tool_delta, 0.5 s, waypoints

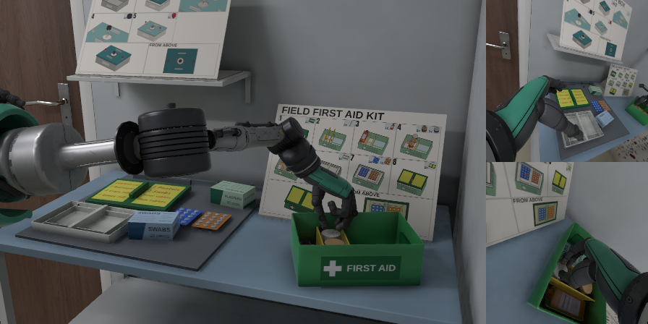R 182 431 954, 0 100 0, 100 0 0, 12, tips 17 33 124, 24 60 125, 6 61 125, -10 40 66, -21 39 60. L -569 218 1143, 80 55 -24, -33 7 -94, 96, tips 15 12 123, 21 -106 124, 4 -106 125, -13 -107 122, -28 -104 102. Base. Camera 507, 0 29 96, 100 1 0

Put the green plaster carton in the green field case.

R492500491500500500528t498486500i500515500m500514500r499500500l501500500 L500500500 B500500500
